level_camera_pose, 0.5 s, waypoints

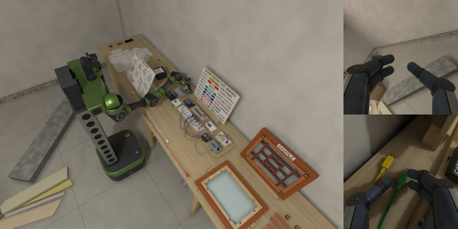R 188 1339 1351, 58 71 -41, -32 -27 -91, 22, tips 0 -21 145, 12 19 147, -12 19 147. L -983 1223 1660, -96 25 10, 25 72 64, 22, tips 0 20 145, 12 -20 147, -12 -19 147. Base. Camera 1360, 0 79 62, 100 0 0
R547835588558571459468473409022t500500500i500500500m500500500 L254806665404525510525572564022t500500500i500500500m500500500 B500500500

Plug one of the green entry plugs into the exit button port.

R548836587553571454461472412031t500490502i500500499 L254806665404525511526572564022t500499500i500499500m500499500 B500501500
